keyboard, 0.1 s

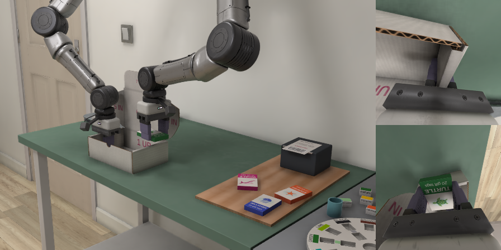R -99 418 1339, 0 100 0, -74 0 -67, 54. L -279 516 1506, 0 100 0, -73 0 68, 9. Base. Camera 1339, 0 28 96, 100 -1 0

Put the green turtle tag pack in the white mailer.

R> a17 f1 w16 q2 x4 L> x2
